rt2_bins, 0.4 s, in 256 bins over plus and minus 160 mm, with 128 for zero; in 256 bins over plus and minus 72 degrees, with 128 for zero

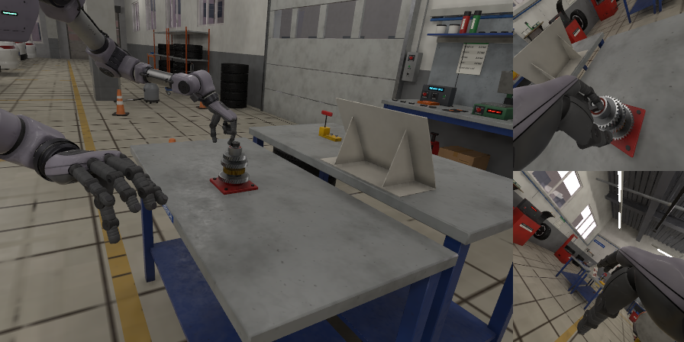R 532 -241 257, 65 -28 -71, 68 -19 71, 96, tips 15 -12 123, 26 105 124, 5 106 125, -16 106 122, -40 102 103. L 435 510 174, -1 -4 -100, -100 -3 1, 28, tips 15 -13 124, 22 -69 125, 5 -43 74, -11 -40 66, -27 -37 59. Base. Camera 768 -604 484, -17 92 -34, 98 20 7

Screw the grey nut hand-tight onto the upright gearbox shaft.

0 128 128 128 128 128 128 0 128 128 128 128 128 128 128 128 128 128 128 128 128 128 128 128 128 130 128 128 128 143 128 128 128 126 142 131 128 128 128 128 128 128 128 128 128 129 128 128
